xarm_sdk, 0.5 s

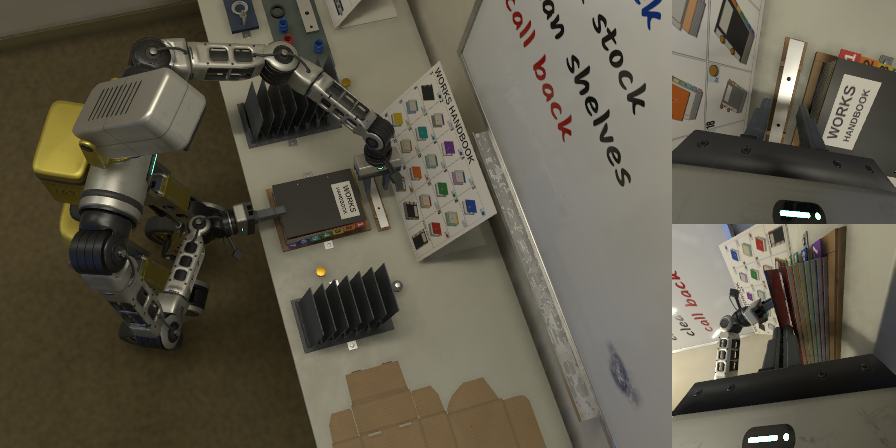R 370 58 64, 91 42 -5, -4 -2 -100, 2. L 603 170 62, 11 -24 -97, -91 -41 -1, 37. Base. Camera 501 -643 1916, 1 35 -94, 99 15 6
right.set_servo_cartesian([369.7, 58.1, 64.4, -92.7, -0.3, -65.1])
right.set_gripper_position(17)
left.set_servo_cartesian([603.3, 169.7, 61.6, -179.7, -15.2, -65.6])
left.set_gripper_position(284)
base.move(0.0, 0.0, 0.0)

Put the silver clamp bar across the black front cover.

right.set_servo_cartesian([369.6, 58.0, 64.6, -92.6, -0.3, -65.1])
right.set_gripper_position(0)
left.set_servo_cartesian([602.8, 169.0, 22.7, -180.3, -15.1, -65.5])
base.move(-0.1, 0.0, 0.0)
